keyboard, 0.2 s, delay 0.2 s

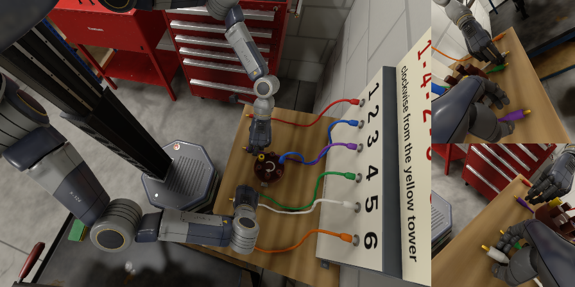R -8 771 132, -7 100 1, 20 0 98, 27, tips 15 26 124, 24 67 125, 6 68 125, -10 40 66, -22 39 59. L 50 737 334, -8 100 1, 12 0 99, 27, tips 15 -25 125, 24 -68 126, 6 -68 125, -10 -40 66, -21 -39 59. Base. Camera 1586, -11 90 43, 99 13 0

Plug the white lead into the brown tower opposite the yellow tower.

R> x14 thumb 0 3 0 index 0 -3 0 middle 0 -3 0
